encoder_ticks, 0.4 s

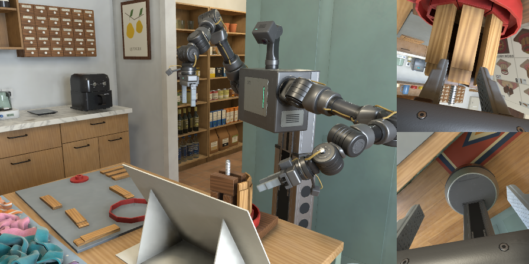R joints 149 -5 -133 100 -30 50 -160, 453 -11 354, 0 0 -100, 0 -100 0, 110. L joints 124 111 -125 103 -44 30 -127, 402 550 165, 67 -56 -49, 64 77 0, 39. Torso joints 738. Base. Camera 936 1411 563, -34 -91 -22, -94 35 0
3738,1986,534,3181,1703,2622,225,110,3457,3311,623,3215,1546,2387,606,39,738,0,0,2048

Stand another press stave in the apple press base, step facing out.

3738,1985,534,3181,1703,2622,224,110,3434,3307,809,3240,1417,2408,664,39,738,0,0,2048
